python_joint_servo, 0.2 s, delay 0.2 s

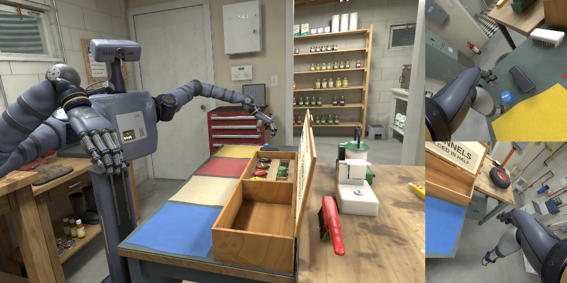R joints 65 65 -28 122 -108 104 -138, 469 -317 248, 0 0 -100, 100 0 0, 96, tips 15 -12 123, 21 106 124, 4 106 125, -13 107 122, -28 104 102. L joints 52 112 -75 84 119 -36 -21, 346 709 73, 0 0 -100, -96 -26 0, 52, tips 15 -13 124, 24 -80 125, 6 -80 125, -10 -40 66, -22 -39 60. Torso joints 672. Base. Camera 1039 -618 432, -61 75 -25, 78 62 -7
right.servo_j([1.135, 1.127, -0.485, 2.122, -1.883, 1.810, -2.412])
right.gripper.move(0.096)
right.move_thumb(0.015, -0.012, 0.123)
right.move_index(0.021, 0.106, 0.124)
right.move_middle(0.004, 0.106, 0.125)
right.move_ring(-0.013, 0.107, 0.122)
right.move_little(-0.028, 0.104, 0.102)
left.servo_j([0.915, 1.955, -1.306, 1.472, 2.084, -0.631, -0.375])
left.gripper.move(0.052)
left.move_thumb(0.015, -0.013, 0.124)
left.move_index(0.024, -0.080, 0.125)
left.move_middle(0.006, -0.080, 0.125)
left.move_ring(-0.010, -0.040, 0.066)
left.move_little(-0.022, -0.039, 0.060)
torso.move(0.672)
base.move(0.000, 0.000, 0.000)

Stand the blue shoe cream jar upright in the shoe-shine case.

left.servo_j([0.919, 1.933, -1.357, 1.467, 2.092, -0.581, -0.389])
left.move_thumb(0.015, -0.014, 0.124)
left.move_little(-0.021, -0.039, 0.060)
